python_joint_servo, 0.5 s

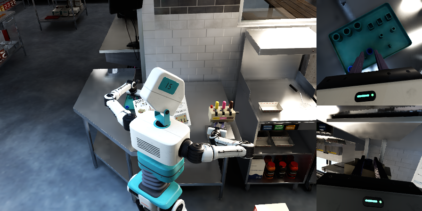R joints 79 43 -110 109 -23 -53 112, 634 -111 103, 94 29 -17, -30 95 0, 35. L joints 91 74 -97 64 91 -61 5, 550 629 60, 39 10 -91, 25 -97 0, 40. Torso joints 381. Base. Camera -924 -775 1397, 64 52 -56, 61 -79 -4
right.servo_j([1.375, 0.750, -1.926, 1.894, -0.409, -0.921, 1.952])
right.gripper.move(0.035)
left.servo_j([1.581, 1.284, -1.686, 1.115, 1.585, -1.061, 0.090])
left.gripper.move(0.040)
torso.move(0.381)
base.move(0.000, 0.000, 0.000)

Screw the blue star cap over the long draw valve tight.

right.servo_j([1.363, 0.716, -1.912, 1.901, -0.360, -1.012, 1.924])
right.gripper.move(0.025)
left.servo_j([1.582, 1.284, -1.686, 1.115, 1.586, -1.061, 0.089])
